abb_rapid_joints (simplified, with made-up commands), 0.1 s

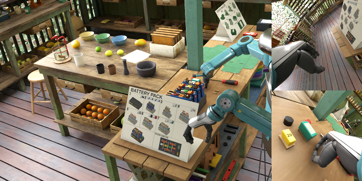R joints 95 67 -110 97 55 -90 128, 464 -504 869, 1 0 -100, -1 -100 0, 2, tips 18 34 106, 19 57 108, 7 44 63. L joints 6 106 30 106 99 -77 24, 449 431 1195, 0 0 -100, -100 -1 0, 43, tips 15 -18 125, 21 -76 126, 5 -76 126. Torso joints 288. Base. Camera 372 1424 2036, 25 -82 -51, -97 -22 -12
T_ROB_R: MoveAbsJ [95.2,66.8,-109.6,97.0,54.8,-89.7,128.2], v10, fine, tool0;
T_ROB_R: g_MoveTo 2.1;
T_ROB_R: Set_thumb [17.7,33.7,106.3];
T_ROB_R: Set_index [18.6,57.4,108.1];
T_ROB_R: Set_middle [6.7,44.3,62.8];
T_ROB_L: MoveAbsJ [5.8,105.7,29.6,105.5,98.6,-76.5,23.7], v10, fine, tool0;
T_ROB_L: g_MoveTo 42.8;
T_ROB_L: Set_thumb [15.4,-17.7,124.7];
T_ROB_L: Set_index [21.1,-75.5,125.7];
T_ROB_L: Set_middle [4.8,-75.6,125.9];
Set_torso [288.3];
Set_base [0.0,0.0,0.0];

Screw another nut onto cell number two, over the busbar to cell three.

T_ROB_R: MoveAbsJ [96.7,67.7,-108.6,98.6,55.4,-91.9,127.4], v80, fine, tool0;
T_ROB_R: g_MoveTo 0.0;
T_ROB_R: Set_thumb [18.3,37.9,104.0];
T_ROB_R: Set_index [19.6,51.5,105.0];
T_ROB_R: Set_middle [6.7,44.3,62.7];
T_ROB_L: MoveAbsJ [5.9,105.6,29.6,105.5,98.6,-76.6,23.7], v10, fine, tool0;
T_ROB_L: Set_thumb [15.3,-17.9,124.8];
T_ROB_L: Set_index [21.0,-75.6,125.6];
